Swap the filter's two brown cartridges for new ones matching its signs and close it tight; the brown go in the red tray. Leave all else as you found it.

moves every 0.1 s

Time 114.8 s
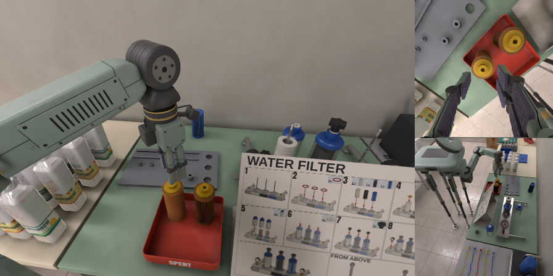C537 R476587333500600500562500422044e418549269

R497522499500501501500
R499510499
hold
hold
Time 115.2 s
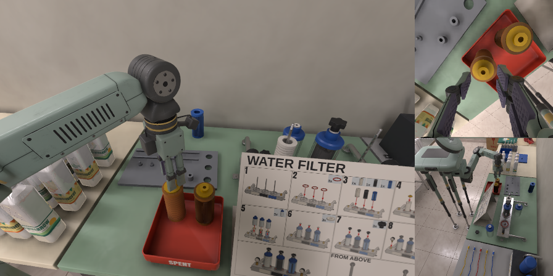C537 R476591333500600500562500421044e417551268

R500506501
R500512502
R500514501
R500513500
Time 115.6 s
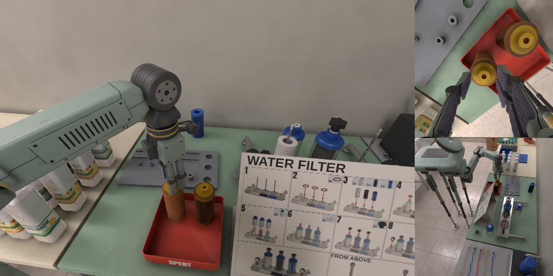C537 R476596333500600500562500421044e416553268

R500507500
R500502500
hold
R500500500500500500471
hold
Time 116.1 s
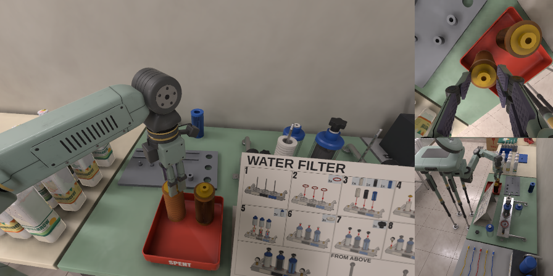C537 R476597333500600500562500421043e416554268

hold
hold
hold
hold
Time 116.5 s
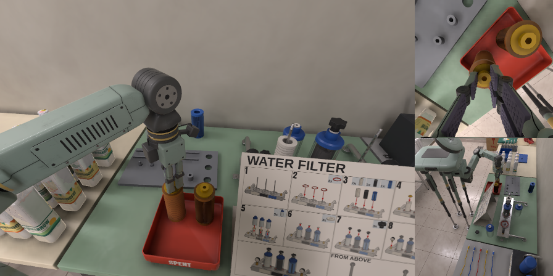C537 R476597333500600500562500421020e416554268

hold
hold
R500491500500500500494
R502475501
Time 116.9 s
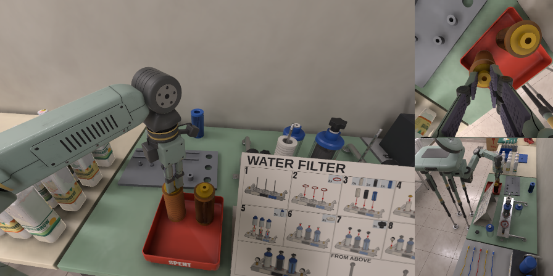C537 R476596333500600500562500421020e416554268

R506460502500499500500
R511451504500497500500
R520450508500495500500
R529456511500494500500
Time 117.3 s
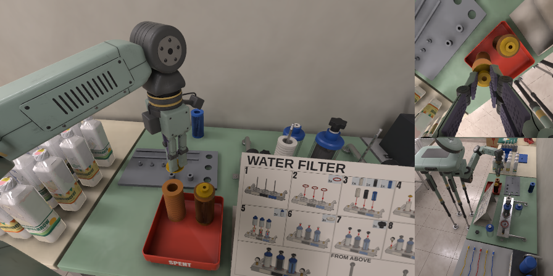C537 R481577335500600500565500424020e422543272

R538464515500493500500
R544474517500491500500e529478534
R548484519500490500500e530489542
R552491521500489499500e531499547
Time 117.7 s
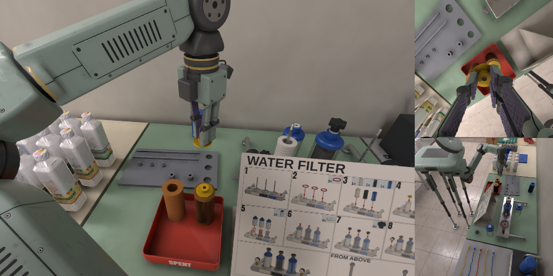C537 R499565342500600500574500433020e434533287

R551498520500489499500e533500543
R551500520501489500500e535503542
R552501520501489500500e538500537
R554502521501489500500e542502536
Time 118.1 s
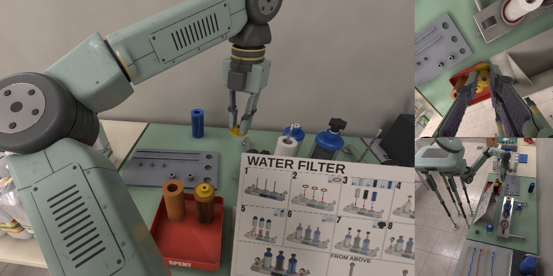C537 R521564351500600499584500446020e450533305

R552502521501489500500e544504533
R551501520501489499500e545502527
R552501520501489499500
R552501520501489500500
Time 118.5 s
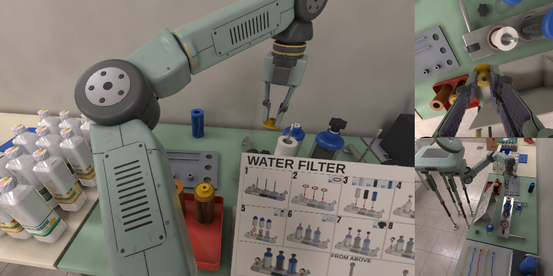C537 R544564360500600499592500460020e470533317

R545502519501491500500
R536501516501493499500
R522501510501495499500
R510500504
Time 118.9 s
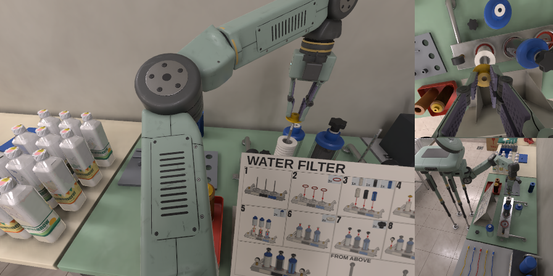C537 R559564366500600499596500471020e486533322

hold
hold
hold
R499506501
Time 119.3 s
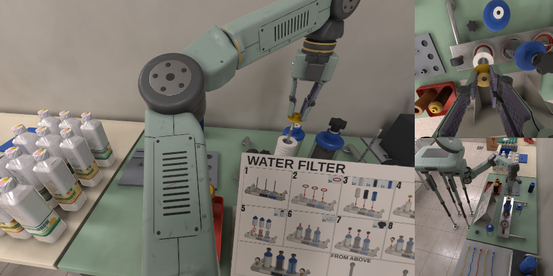C537 R560564366500600500596500471020e487533322

R498512501
R498514501
R499513500
R500517500
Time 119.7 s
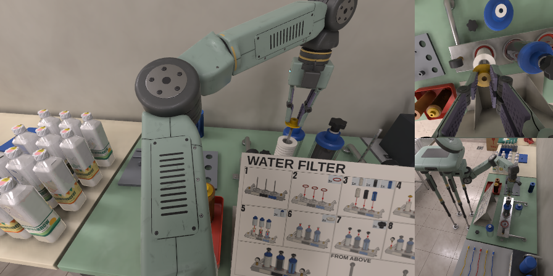C537 R559569366500600500596500471020e485535323

R500522500
R500526500
R500528500
R500524500
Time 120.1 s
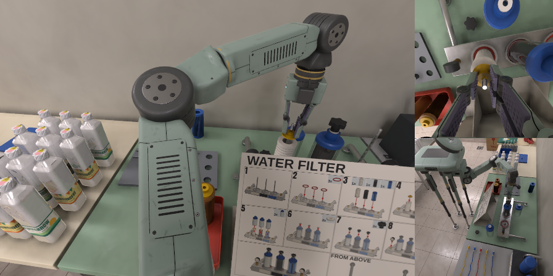C537 R559580366500600500596500471020e482539325

R500516500
R500508500
hold
hold
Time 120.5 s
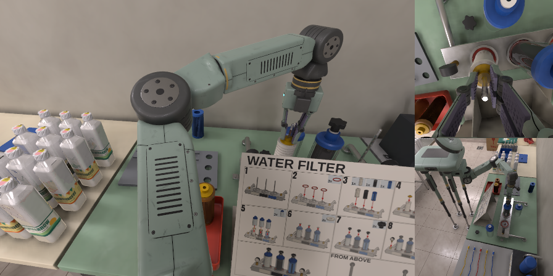C537 R559584366500600500596500471020e481541325

R500500500
hold
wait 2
R500500500500500500512
hold
